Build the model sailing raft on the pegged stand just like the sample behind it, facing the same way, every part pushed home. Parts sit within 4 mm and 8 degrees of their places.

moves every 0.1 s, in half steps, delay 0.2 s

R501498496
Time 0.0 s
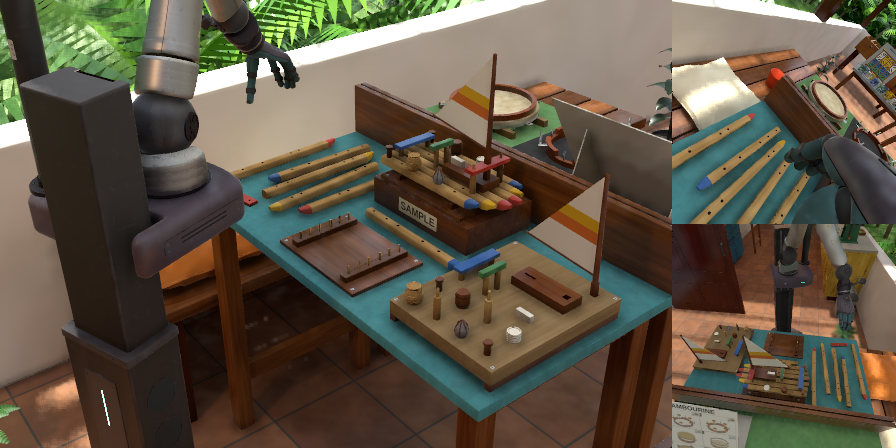C530 R456675703500600500559500581096t515488623i521606624m504606625r487607622l472604602e438562615

hold
Ri501500500r500489501l500498501
Ri502500500m501500500r500458494l502476507
Rm502500500r502436467l506446496
Rm502500500r503447447l507438468
Ri501500500r502474452l504460454
Rl502486464
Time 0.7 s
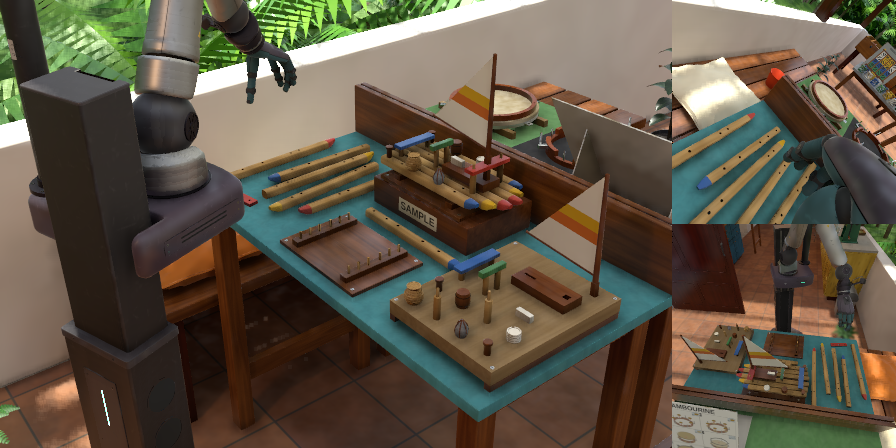C530 R456675703500600500559500581096t515488623i523605624m505606625r488552605l475565607e438562615

Rl501500485
Rr500501497l501500497
Rl501500498 B501503498
B502512492
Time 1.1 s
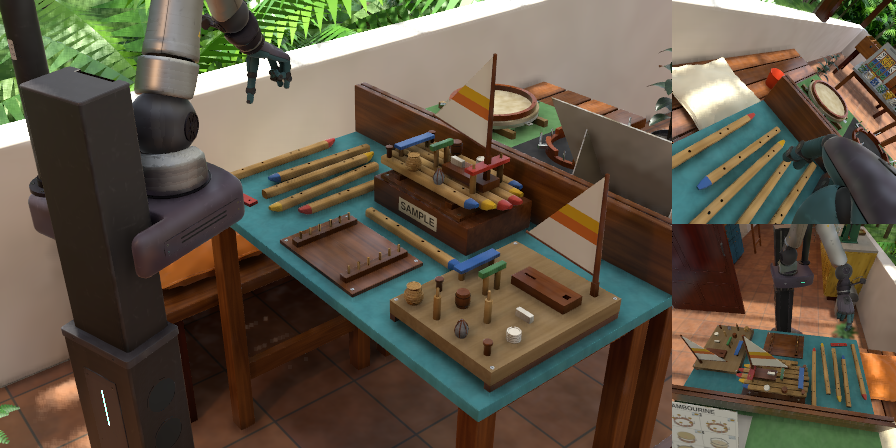C530 R456675703500600500559500581096t515488623i524605624m506606625r490539568l478538564e438562615

R498500499l500500498 B505523485
Rl500500498 B508534478
B510544472
Rl500500498 B512551467
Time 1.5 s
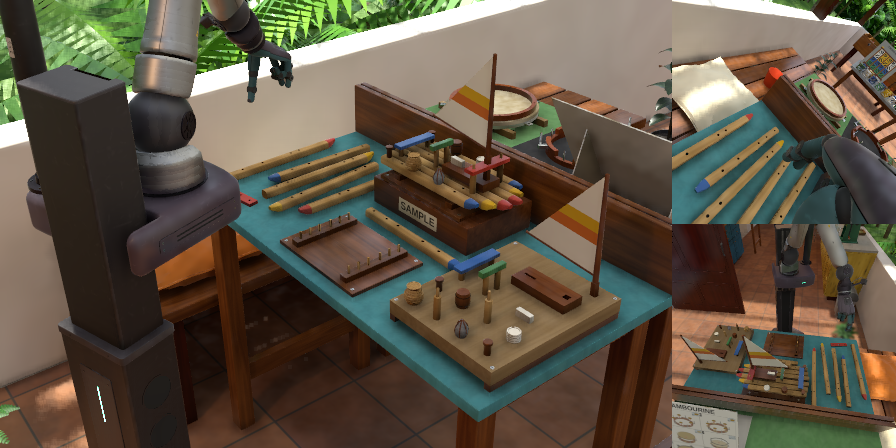C530 R457675705500600500561500580096t515488623i524605624m506606625r490540566l479539562e436562618

B513556463
B514559461
B515560460
B514558462
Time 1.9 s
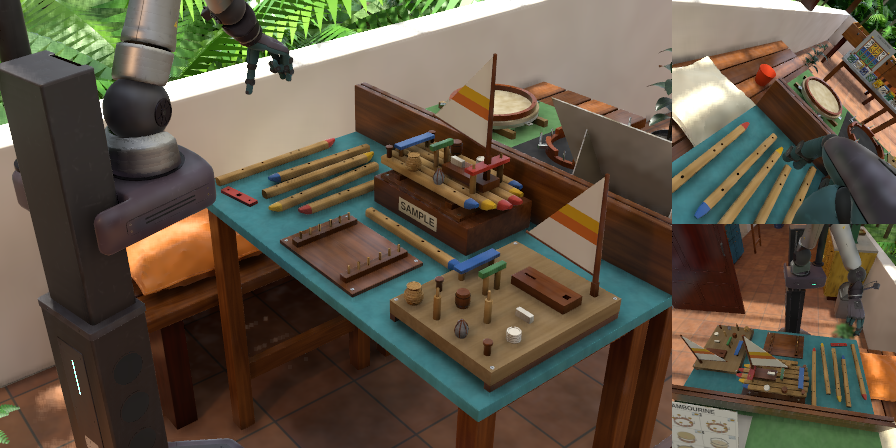C530 R456675718500600500568500573096t515488623i524605624m506606625r490540566l478539560e427562633

B513554464
B512548468
B510541473
B507532479
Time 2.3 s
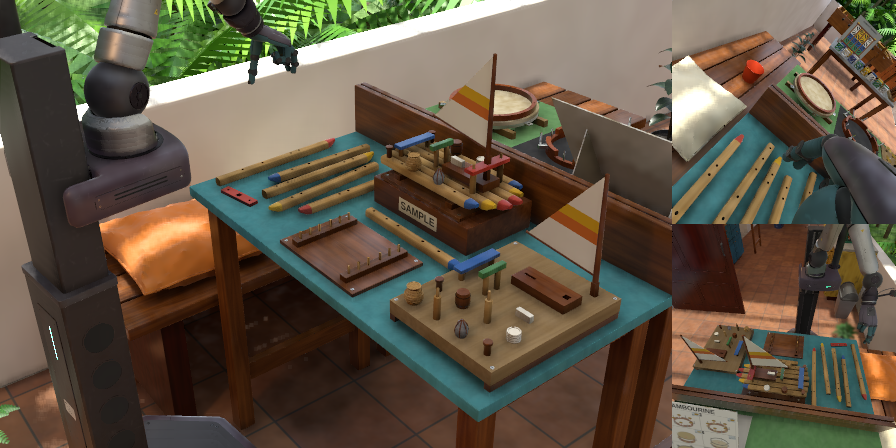C530 R457675733500600500576500565096t515488623i524605624m506606625r490540566l478539560e419562651

B504522485
B502510493
hold
hold
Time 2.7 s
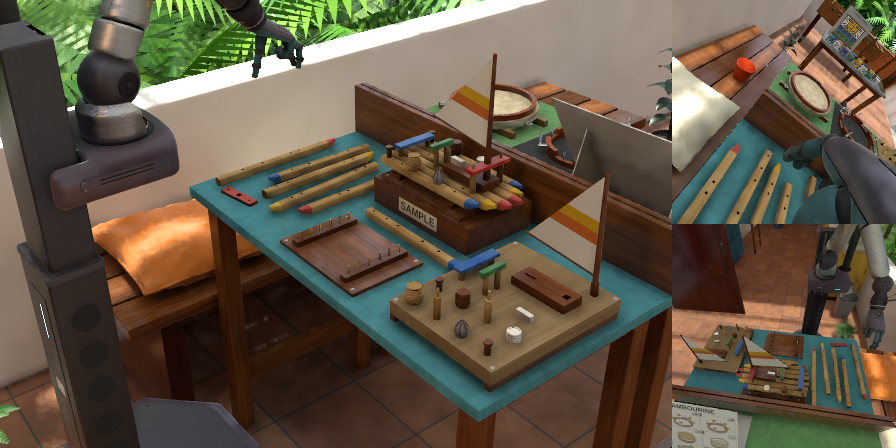C530 R459675742500600500581500559096t515488623i524605624m506606625r490540566l478539560e415562662

hold
hold
hold
hold
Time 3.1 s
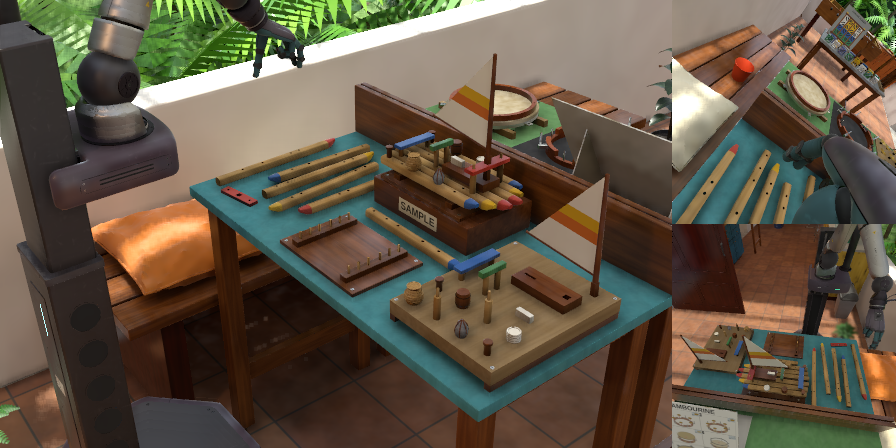C530 R460675741500600500581500559096t515488623i524605624m506606625r490540566l478539560e415562663

hold
R506502489t500502501i500497501m500498500
R514508479t500512501i500485501m500488500
R528520461t500511501
